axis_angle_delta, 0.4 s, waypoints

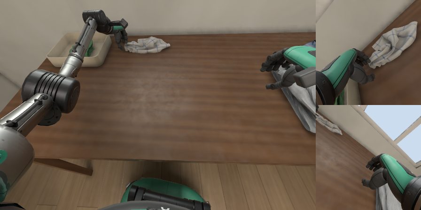R 497 -232 955, 34 6 -94, 92 17 34, 40, tips 15 20 124, 21 74 126, 4 74 125, -13 75 121, -28 77 109. L 765 348 850, 14 0 -99, -99 0 -14, 41, tips 15 -19 124, 21 -75 126, 4 -75 125, -13 -75 122, -28 -78 109. Base. Head 12 45. Camera 156 17 1231, 55 15 -82, 20 -98 -4

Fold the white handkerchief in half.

right position: 0.0 0.0 -0.1; rotation: -0.36 -0.23 0.91 0.5; gripper: 4.1; thumb: 0.0 -0.1 0.0; middle: 0.0 0.1 0.0; little: 0.0 0.0 0.0
left position: 0.2 -0.1 -2.1; rotation: -0.31 -0.78 -0.54 0.7; gripper: 4.1; thumb: 0.0 0.0 0.0; index: 0.0 0.1 0.0; middle: 0.0 0.1 -0.1; ring: 0.0 0.0 0.0; little: 0.0 0.0 0.0
base: 0.0 0.0 0.0
